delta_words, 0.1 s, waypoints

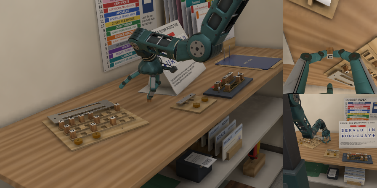R -11 464 1281, -16 99 2, -72 -10 -69, 81, tips 0 -16 152, 14 8 149, -99 57 134. Base. Camera 519, -3 34 94, 100 8 0

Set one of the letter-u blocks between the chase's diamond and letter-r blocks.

R down 5 tipaway 0 close 15t500506497i494497497m500500500 B500500500
